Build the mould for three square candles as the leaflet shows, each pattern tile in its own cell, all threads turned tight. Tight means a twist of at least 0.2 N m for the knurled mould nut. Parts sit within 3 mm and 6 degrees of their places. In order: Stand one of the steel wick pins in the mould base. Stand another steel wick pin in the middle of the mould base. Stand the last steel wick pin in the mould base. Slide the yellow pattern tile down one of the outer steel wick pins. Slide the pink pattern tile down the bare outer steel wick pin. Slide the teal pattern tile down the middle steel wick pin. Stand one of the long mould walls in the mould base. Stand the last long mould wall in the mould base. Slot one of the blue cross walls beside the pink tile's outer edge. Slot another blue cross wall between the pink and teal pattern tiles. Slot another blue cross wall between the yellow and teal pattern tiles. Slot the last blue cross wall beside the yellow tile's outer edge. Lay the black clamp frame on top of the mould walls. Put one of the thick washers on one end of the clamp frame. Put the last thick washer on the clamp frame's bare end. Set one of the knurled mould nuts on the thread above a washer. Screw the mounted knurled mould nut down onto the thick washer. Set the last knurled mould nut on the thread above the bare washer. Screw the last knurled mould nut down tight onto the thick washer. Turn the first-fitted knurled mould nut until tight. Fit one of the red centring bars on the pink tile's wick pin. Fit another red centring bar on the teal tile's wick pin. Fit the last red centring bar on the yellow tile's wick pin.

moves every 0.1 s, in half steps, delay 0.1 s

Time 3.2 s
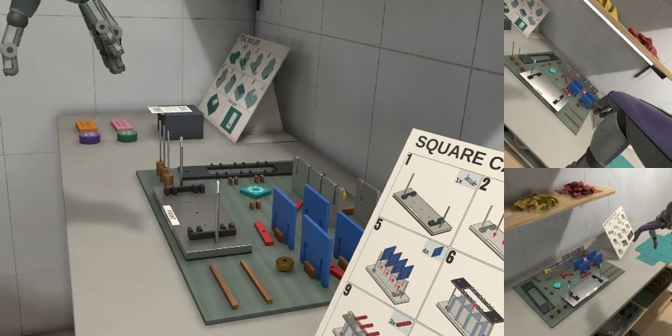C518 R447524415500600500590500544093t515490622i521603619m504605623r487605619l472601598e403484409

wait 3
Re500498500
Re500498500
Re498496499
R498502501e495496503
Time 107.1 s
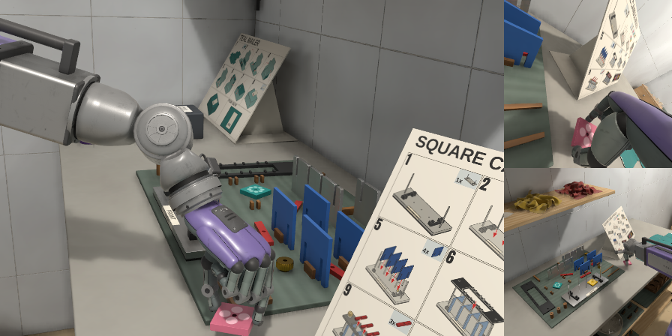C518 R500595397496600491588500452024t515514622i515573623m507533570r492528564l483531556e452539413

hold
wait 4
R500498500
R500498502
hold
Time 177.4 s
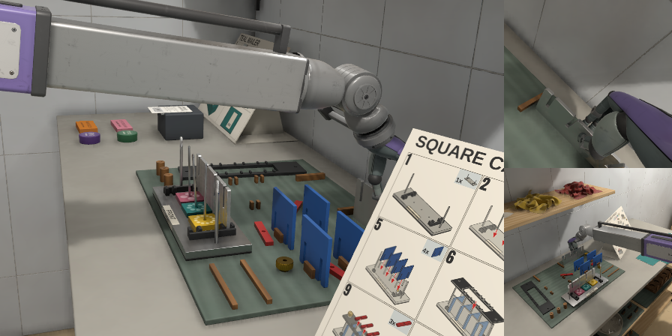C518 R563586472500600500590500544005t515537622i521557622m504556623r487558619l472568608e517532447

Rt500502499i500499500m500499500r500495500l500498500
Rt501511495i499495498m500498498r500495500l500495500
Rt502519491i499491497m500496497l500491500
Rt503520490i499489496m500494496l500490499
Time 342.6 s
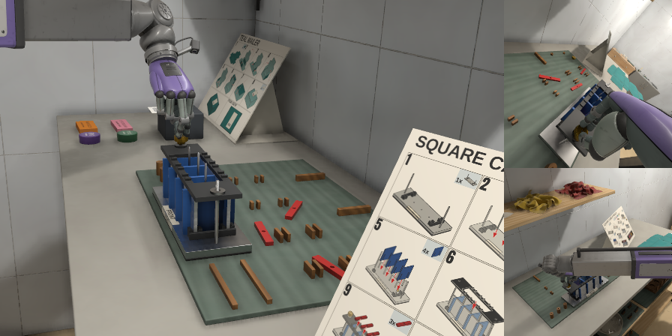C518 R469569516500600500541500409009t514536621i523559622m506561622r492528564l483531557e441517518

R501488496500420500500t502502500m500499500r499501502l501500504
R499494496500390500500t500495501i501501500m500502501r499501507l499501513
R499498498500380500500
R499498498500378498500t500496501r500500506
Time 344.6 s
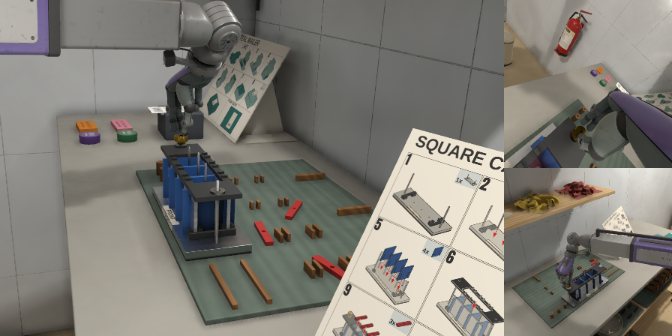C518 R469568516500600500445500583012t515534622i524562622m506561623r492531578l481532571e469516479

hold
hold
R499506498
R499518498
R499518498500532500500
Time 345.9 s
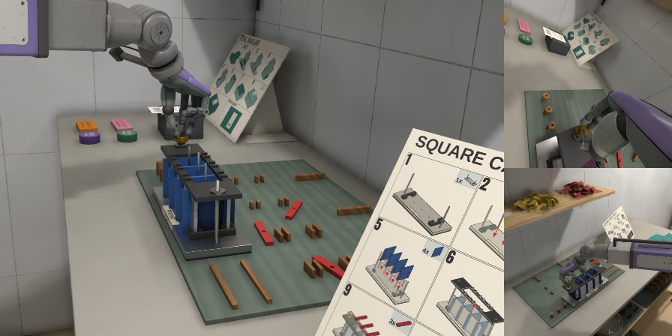C518 R469569516499600500576501565012t515535621i524562623m506562623r492531578l481532571e435517476

R500512498500616498500t500499501
R502512499499620498500
R503510497498622500500i500499499
R503510497498622500500t499498501m500499500
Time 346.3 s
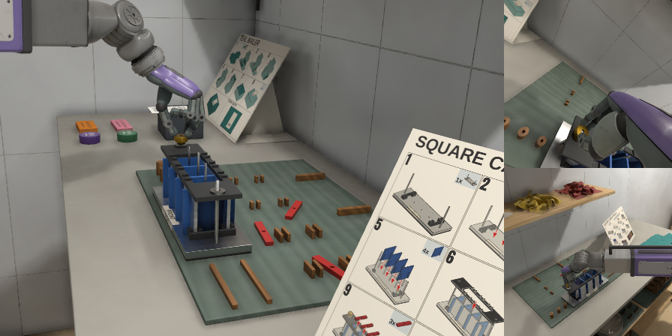C518 R469569516499600500600501500012t515535622i523561623m506561623r492531578l481532571e428517494

R501512496498620500500
R500510498498620500500
R502510499498620500500t501498502i500500501
R502504499498596500500
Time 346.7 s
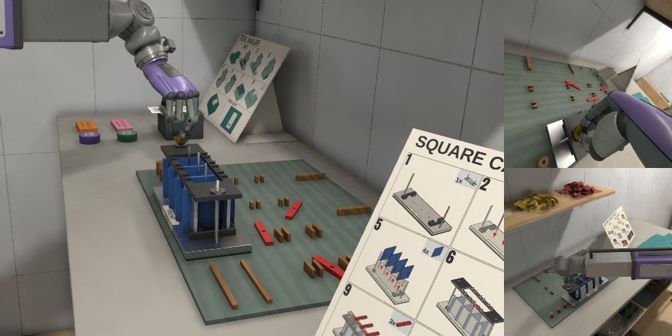C518 R469569516500600501567501426011t513535621i523560622m506561623r492531578l481532571e437517514

R502492499498550501500t503498502
R502488499498492501500t503497501m500499500
R500490498498434500500
R499494498500398500500t500501499i500501500m500501500
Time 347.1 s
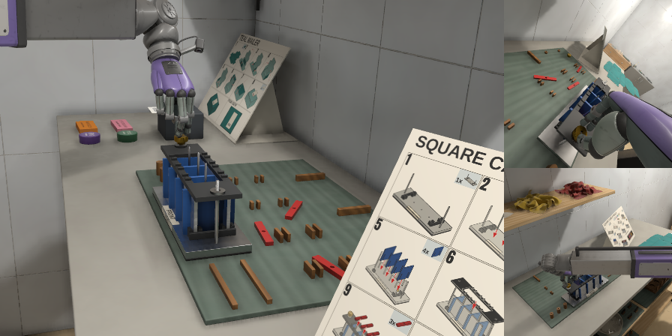C518 R469568516500600500550501413013t515533623i523561622m506561623r492531578l481532571e438516515

R499496496500422500500m500501500
R499496496500464498500
R500498498
hold
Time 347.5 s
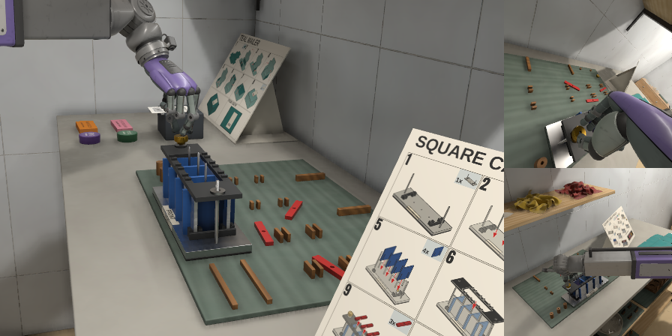C518 R469568516500600500582500443013t515534622i523561623m506561623r492531578l481532571e432516507

R500498498500500500500
R499498498500490500500
R499498498500476500500
R499498498500466500500
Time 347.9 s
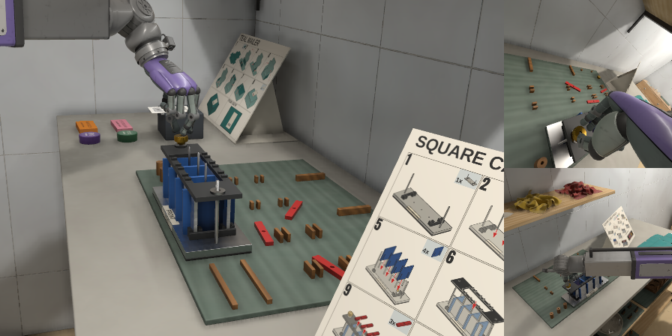C518 R469568516500600500585500447013t515534622i523561623m506561623r492531578l481532571e431516505

R500500498500462500500
R500500498500472498500
R500498498502486499500
hold
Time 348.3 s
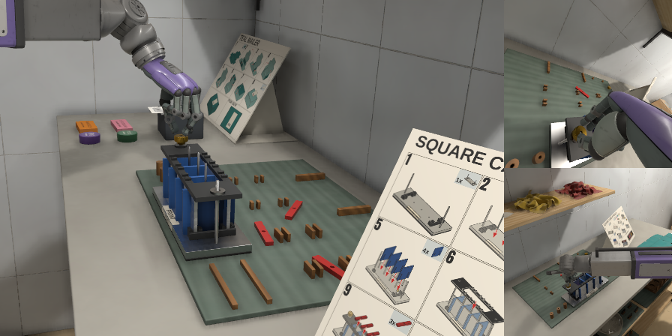C518 R469568516500600500594500466013t515534622i523561623m506561623r492531578l481532571e429516500

hold
R499498498500492500500
R499500498500454500500
R499500498500412500500
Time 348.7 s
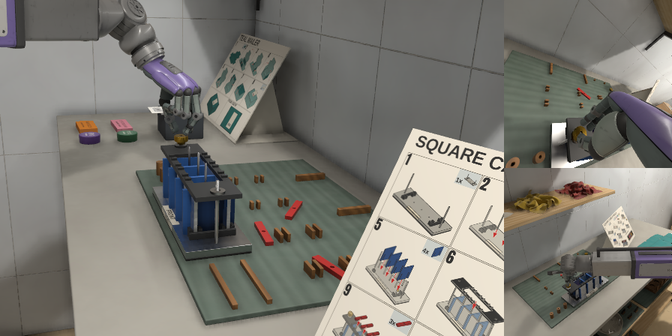C518 R469568516500600500598500479013t515534622i523561623m506561623r492531578l481532571e428516497

R499498496500388500500
R499498496502382500500
R499498498502382500500
R500496498502386500500
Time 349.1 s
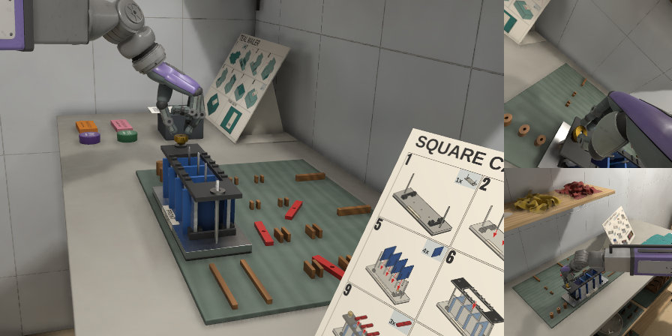C518 R469568516499600499589501546013t515534622i523561623m506561623r492531578l481532571e433516479

R500496498502384500500
R502498499504382501500
R500498498504380501500
R500496498503382503500
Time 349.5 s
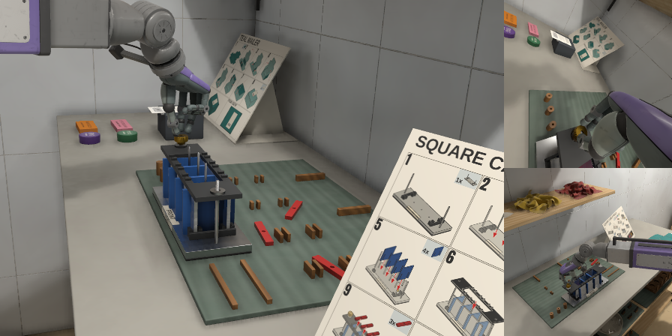C518 R469568516501600498528501596013t515534622i523561623m506561623r492531578l481532571e449516471

R500496498501380502500
R500498498501384502500
R500508498501420504500
R500518498501470504500
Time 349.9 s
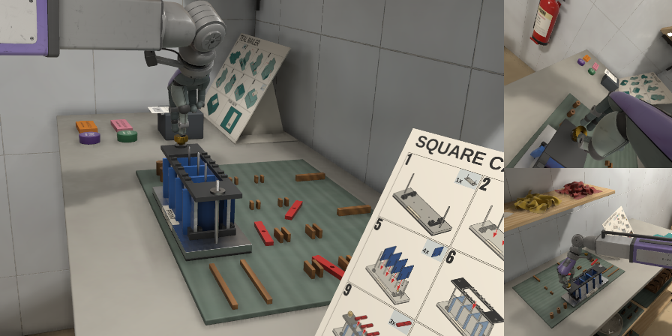C518 R469568516502600500451501587013t515534622i523561623m506561623r492531578l481532571e467517478

R499516498500534502500
R499514498500584502500
R498514500500614502500
R500512500502620500500
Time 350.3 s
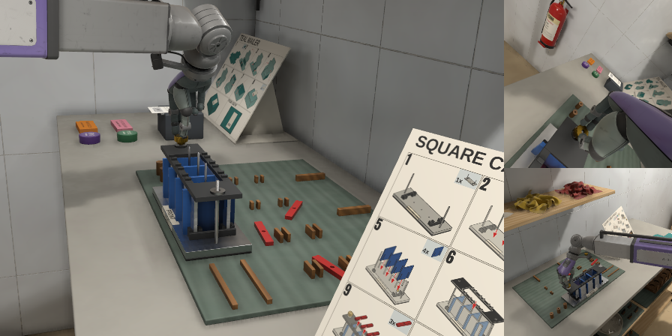C518 R469569516500600499490501599012t514535621i524562623m506562623r492531578l481532571e457517473

R500512500502618499500i500499500m500498500
R500512500500616498500
R500512500500614498500t501498501m500498499
R500512500500614498500
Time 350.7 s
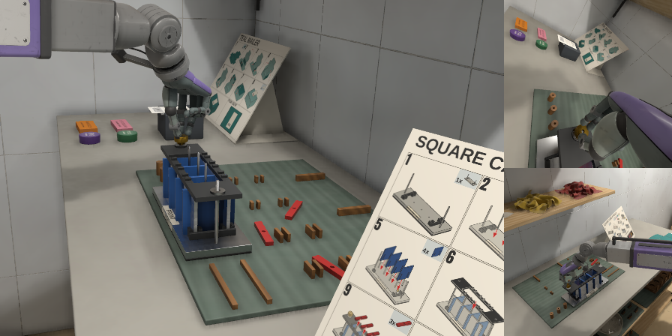C518 R469569516499600499565501576012t515535621i524561623m507562623r492531578l481532571e438517474

R500512500500616498500
R500512500500618498500t501498502i500499500
R500512498500620498500
R500512498499622498500t501497502m499497500
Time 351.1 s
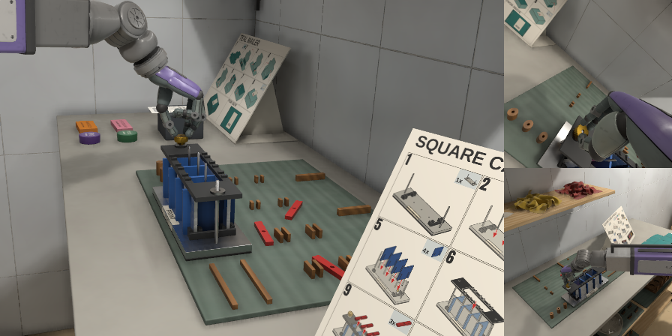C518 R469569516499600500599501516012t515535621i524561623m507562623r492531578l481532571e429517489

R502512499499620498500t501497502
R502512500498620500500
R502512500498620500500t501497502
R502512499498620500500
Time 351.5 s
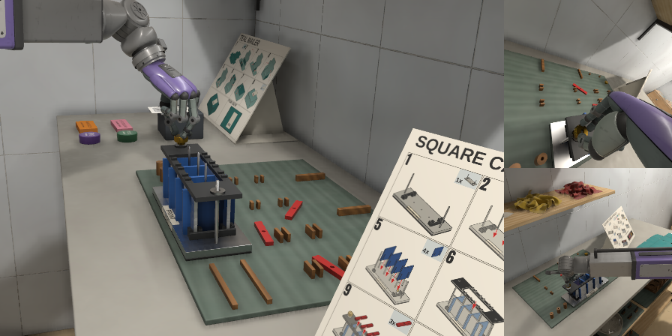C518 R469569516500600502579501438011t515535622i524560622m506560623r492531578l481532571e434517510

R500504498496588499500i500501500
R500492498496542501500m501500499
R502490499498480501500t501497501m501500500
R502492499500424500500m501501500
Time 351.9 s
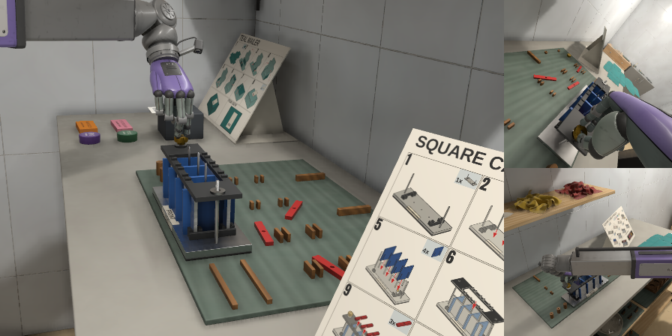C518 R469569516500600500541500409013t516533623i524561623m506560622r492531578l481532571e440517517

R499494498500392500500t499501499
R497496497500382500500m500501500
R499498498500382498500t499502499
R499498498502382499500
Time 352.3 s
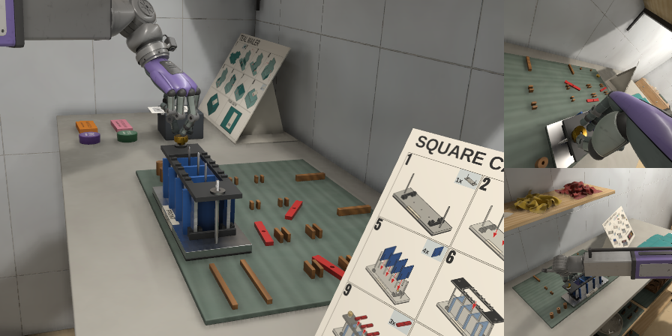C518 R469568516499600499592501460013t515533623i524561623m507561623r492531578l481532571e429516500

R499498498502382499500
R499498498502380499500
R499496496502382499500
R501496496504384501500
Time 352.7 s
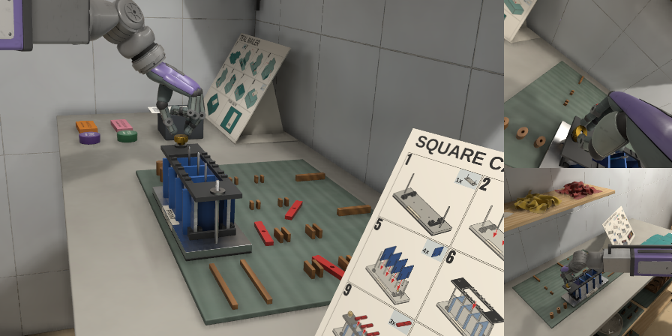C518 R469568516499600498592501540012t515534622i524561623m507561623r492531578l481532571e432516480

R500496498504384501500
R502498499504384501500
R502496499504382501500
R502496499504380501500
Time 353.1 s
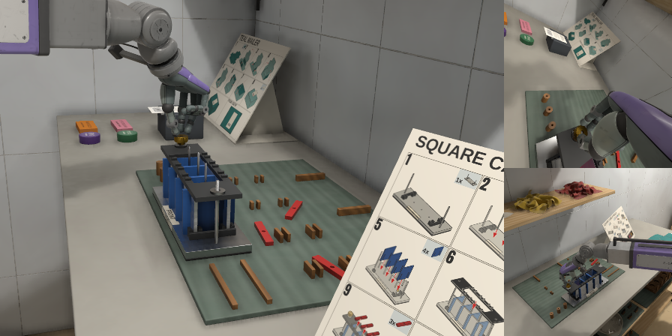C518 R469568516500600498534502594012t515534622i524561623m507561623r492531578l481532571e448516471

R500496498503380503500
R500498498501382502500
R500496498501410502500
R500496498501454504500
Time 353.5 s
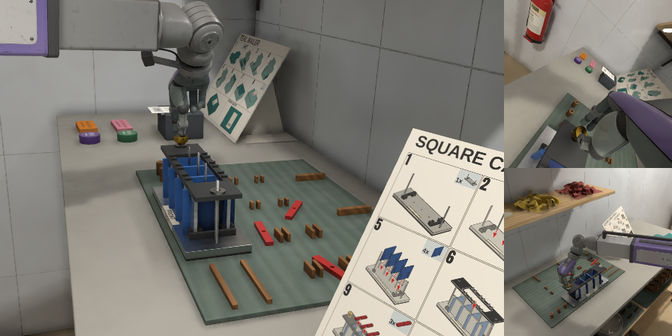C518 R469568516501600500450501587012t515534622i524561623m507561623r492531578l481532571e467516478

hold
hold
R499500498
R499510498500500500500
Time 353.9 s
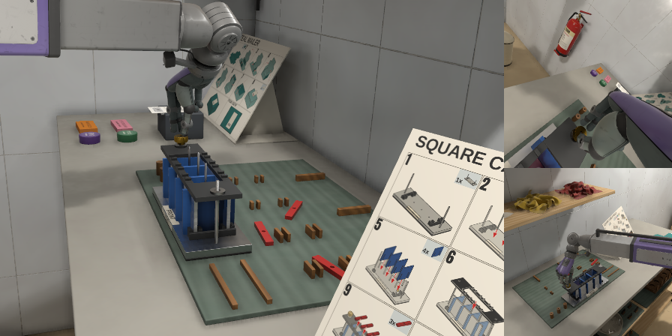C518 R469568516500600500445500584012t515534622i524561623m507561623r492531578l481532571e468516479

R500520498500508500500
R500516498500546500500
R500514498500588500500
R498514500500612500500
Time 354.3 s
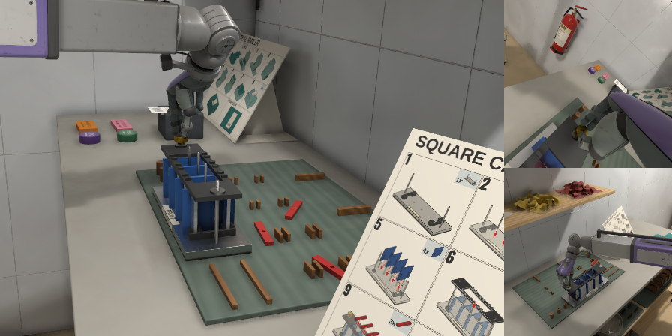C518 R469569516500600499463500593011t514535621i524561623m507561623r492531578l481532571e462517475

R498514500500620498500
R500512498500618498500
R500512498502616499500t502498501
R500512500502614499500
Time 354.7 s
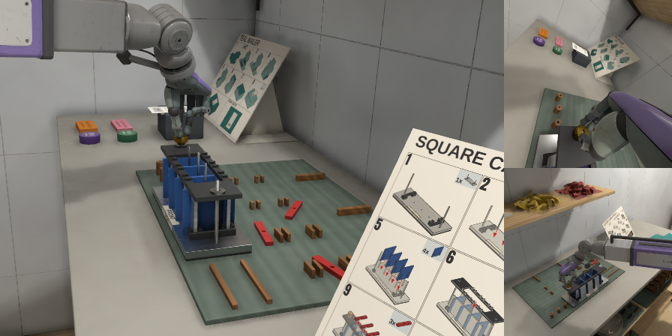C518 R469570516499600499542501591011t514535621i524561623m507562623r492531578l481532571e442517472

R500512500500612498500
R500512500500616498500t502497502i500499500m499499501
R500512498500618498500
R500512498499620498500m499498501
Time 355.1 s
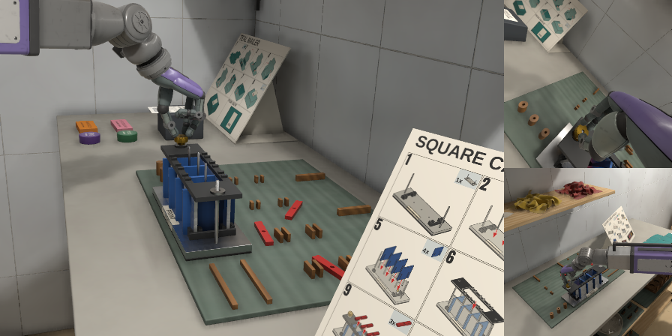C518 R469570516499600500594501534011t515535621i524561623m506562623r492531578l481532571e430517485

R502512499499620498500t502496502
R502512500499620498500t501496502
R502512500498620500500t501496502m500499499
R502512499498622500500t501496502
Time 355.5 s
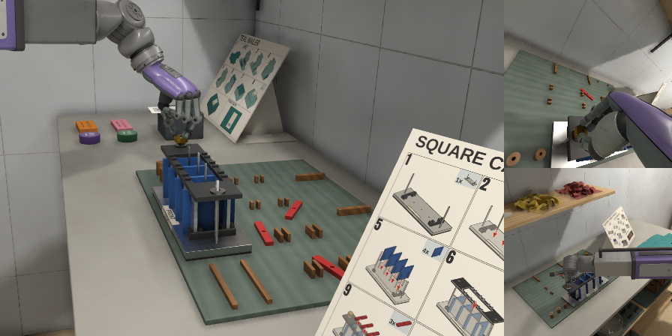C518 R469570516500600501589501454011t515535622i524561623m506561624r492531578l481532571e431518506

R500512498498618501500m501499499
R500502498498584501500
R502492499498536501500t501495502m501500499
R502490499498472500500t501495502
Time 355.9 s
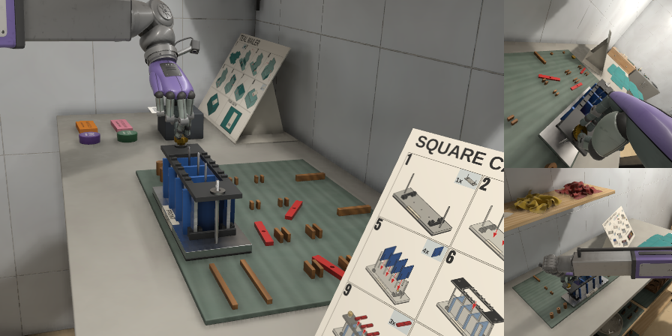C518 R469569516500600501540501408013t516533623i524561623m507560623r492531578l481532571e441517518

R500492498498420500500t500498501m500501500
R499494496500390500500t499502499
R499496496500382500500t499503498
R499496498500380498500t499503498
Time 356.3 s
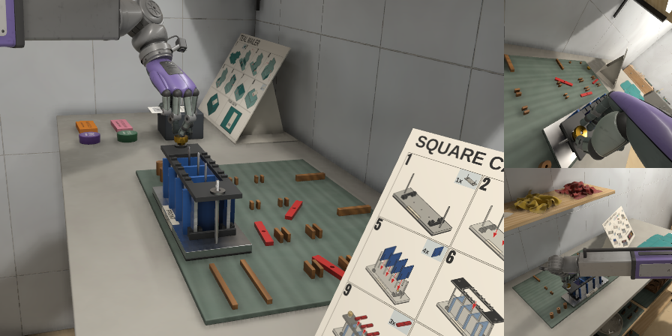C518 R469568516499600500587501452013t515532623i524561623m507561623r492531578l481532571e431516505

R499498498502378499500
R499498498502378499500
R499498498502380499500
R499496498502382499500
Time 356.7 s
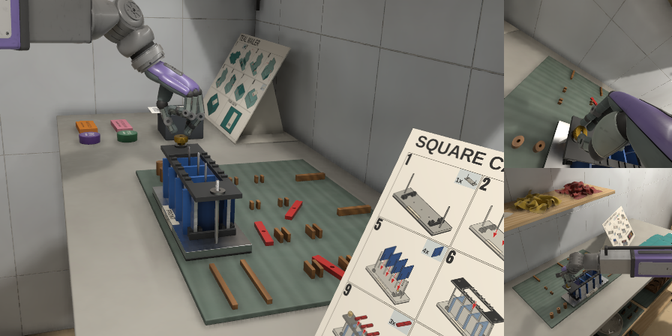C518 R469569516499600498595501533012t515534622i524561623m507561623r492531578l481532571e430516484

R501496496504384501500
R501496496504384501500
R503496497504384501500
R502496499504382501500
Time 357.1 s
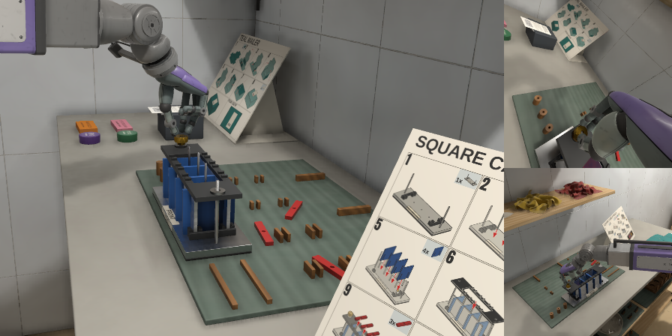C518 R469568516500600498551502586012t515534622i524561623m507561623r492531578l481532571e443516472

R502498499504380501500
R500498498503380503500
R500498498501380502500
R500504498501412502500
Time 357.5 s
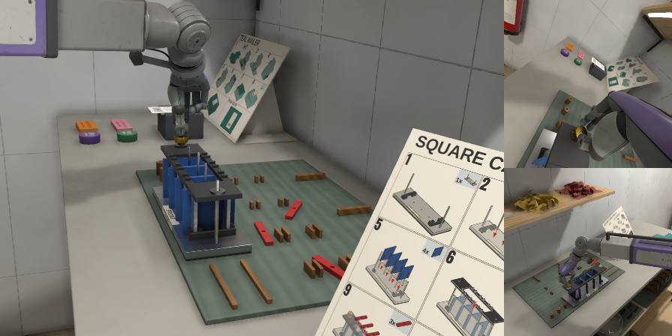C518 R469569516501600499471501596012t515534622i524561623m506561623r492531578l481532571e463516476

R501516496
R499516496500522502500
R500512498500576502500
R500512500500608502500
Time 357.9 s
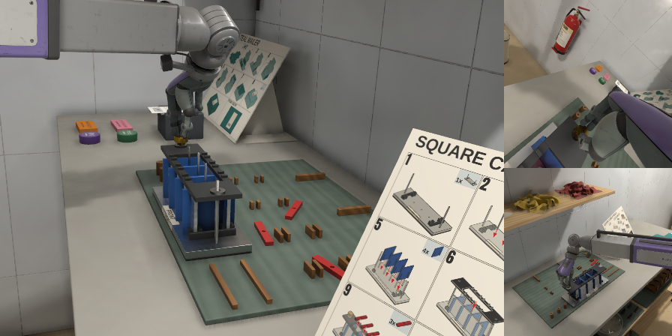C518 R469570516501600499458501591011t514535621i524561623m507562623r492531578l481532571e463518475

R500512498502618500500t502499502
R500512498502618499500i500501500
R500512498502616499500t502498502
R500512500500614498500t502497502m499498500
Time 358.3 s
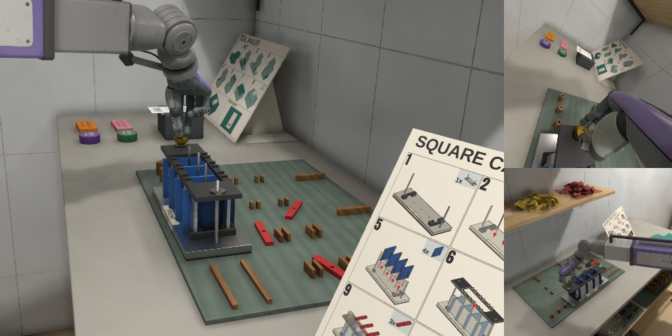C518 R469570516499600499545501589011t514536621i524562623m507563623r492531578l481532571e443517472

R500512500500614498500t502496503
R500512500500616498500
R500512500500618498500t502495503i500499500m500497500
R502512500500620498500
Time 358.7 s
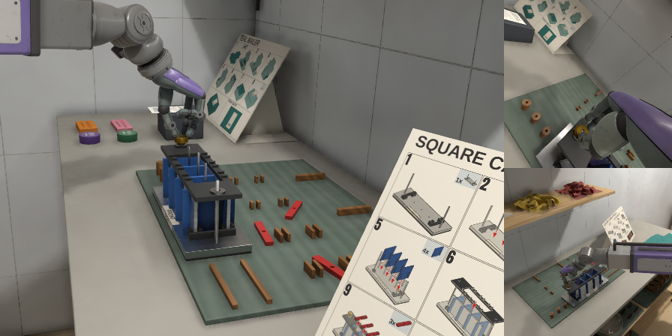C518 R469570516498600500595502531010t515537622i524562623m506562623r492531578l481532571e430517483

R502512500499622498500t502493502
R502512499499622498500t502493502i499499500m500497499
R502512499499620498500t501493502
R500512500498620500500t501493502
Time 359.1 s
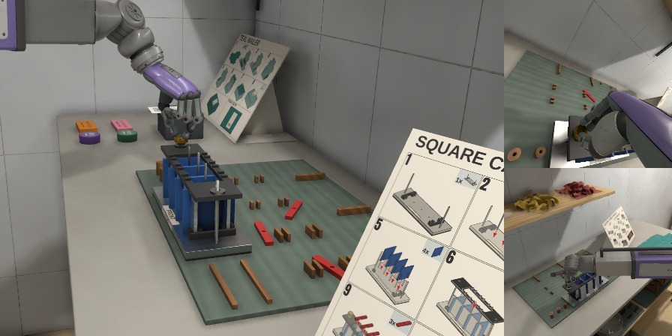C518 R469570516500600501587501450010t516535622i523561623m506560623r492531578l481532571e431517504

R502512500498620500500
R502512500496594499500t501493502i501500500m500500499
R502512500496552501500
Rt501493502
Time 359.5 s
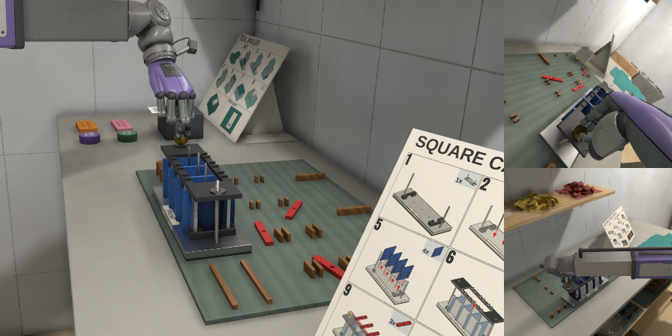C518 R469570516500600500540500409010t515535622i524561623m506560622r492531578l481532571e441518518

Rm501501500
hold
R500510498t501492503m500501501
R500500498
R500490498500494500500
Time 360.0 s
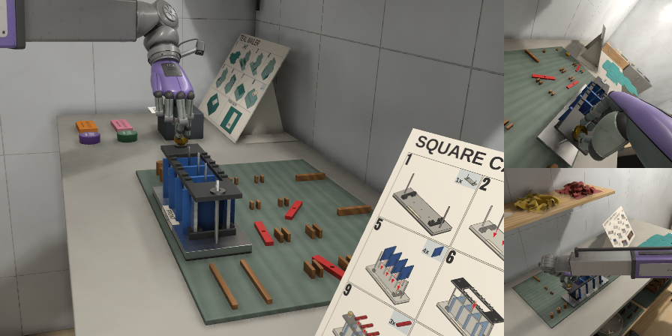C518 R469570516500600500539500408011t515535622i524561623m507561623r492531578l481532571e442518518

R502490500500454500500t501492502
R500492498500412500500t500499500
R499496496500388498500t499505498
R499496496502380499500t499506498
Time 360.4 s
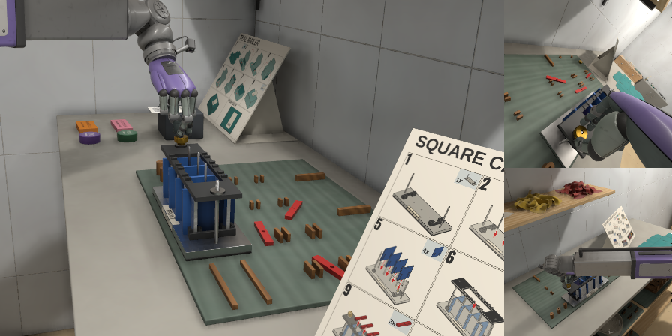C518 R469569516499600500579500438017t516529624i524561623m506561623r492531578l481532571e433517509

R499496498502380499500
R499498498502382499500
R499498498502382499500
R500498498502380499500t500501500
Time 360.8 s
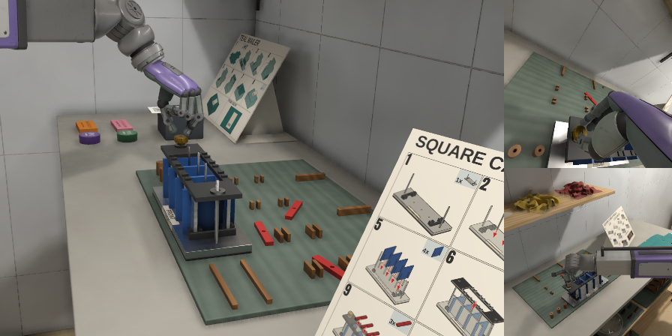C518 R469569516499600499600501506013t515533622i524561623m506561623r492531578l481532571e429516487

R501496496502382499500
R501496496504386501500
R501496496504386501500
R502496499504384501500
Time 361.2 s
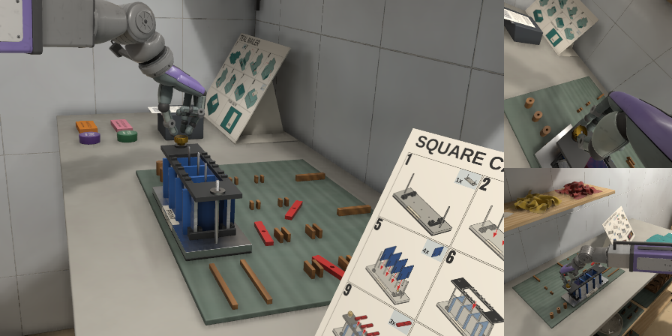C518 R469569516499600498564502577012t515534622i524561623m506561623r492531578l481532571e440516473

R502496499504382501500
R502496499503382503500
R500496498503380503500
R500498498501384502500
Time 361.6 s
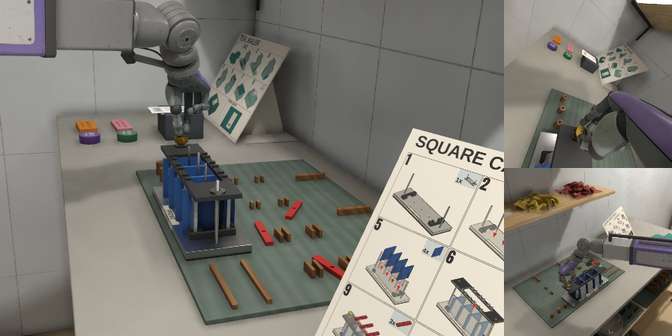C518 R469568516501600499477501597012t515534622i524561623m506561623r492531578l481532571e460516474

R500508498501422502500
R500518498501470502500
R499516498501534502500
R500514498500584502500
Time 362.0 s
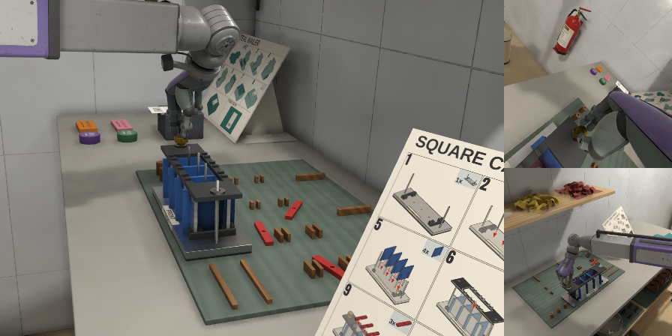C518 R469570516501600500449500586011t515535622i524561623m506561623r492531578l481532571e466518477

R500514498500612502500
R500512498500620500500
R500512498502618500500t501498501i499500500
R500512500502614499500
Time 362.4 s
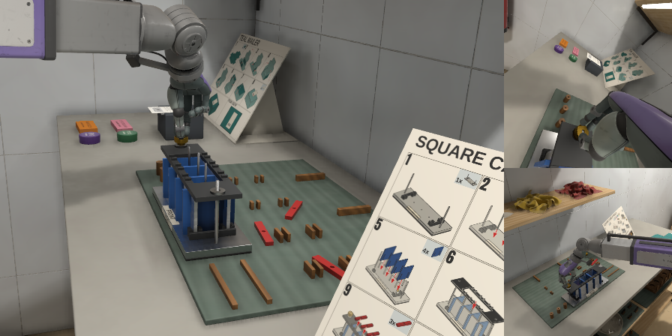C518 R469570516500600499521501598011t514536621i524561623m506562623r492531578l481532571e447517471

R500512500502614499500t502497502m500498499
R500512500500614498500
R500512500500616498500
R500512500500618498500t502496502
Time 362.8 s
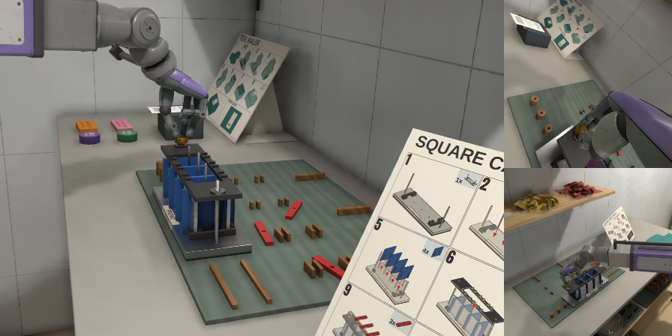C518 R469570516499600500584501554011t515536621i523561623m506562623r492531578l481532571e432517480

R502512499499620498500
R502512499499620498500t501495503m500497500
R502512500499622498500t501494503
R502512500499622498500i501500500
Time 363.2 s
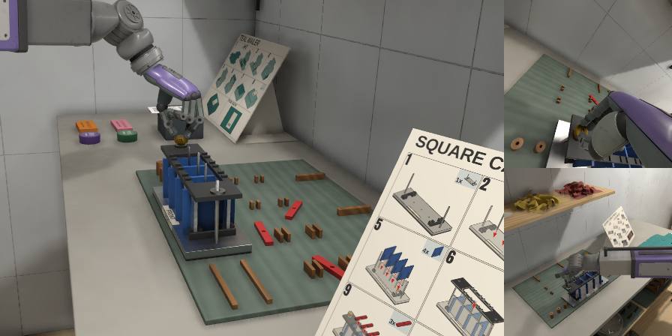C518 R469570516499600501597501475010t516536622i523561623m506561623r492531578l481532571e429518500

R502512500498620500500
R502512499498618500500t501494502
R502504499498586500500
R502492499498542501500t500494502m500499499
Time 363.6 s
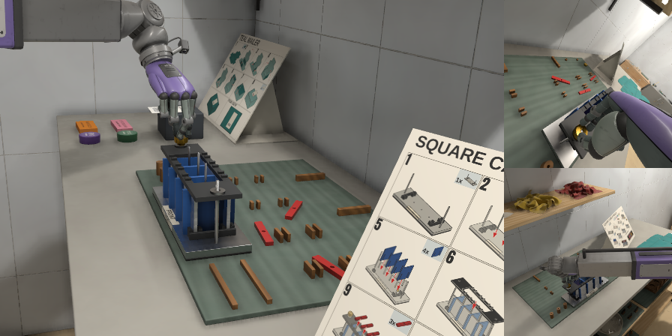C518 R469570516500600501549501413010t515535622i524561623m506560623r492531578l481532571e440518517

R502490499498480501500
R500492498498424500500t500497500m500500499
R499494498500392498500t500502499m500502501
R499496498500382498500t500504498m500502501
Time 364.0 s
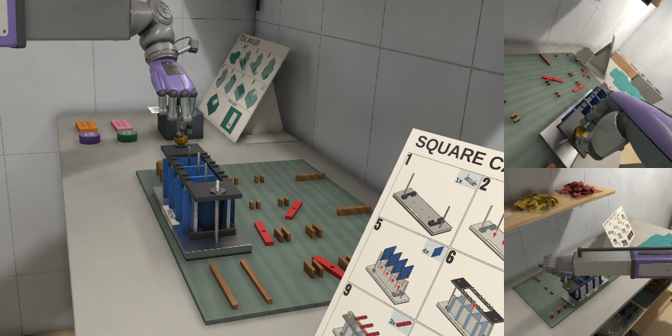C518 R469569516499600500575500434015t516530623i524561623m506560622r492531578l481532571e434517510

R500496498500382500500
R501498496502380499500
R499498496502380499500
R497496497502380499500
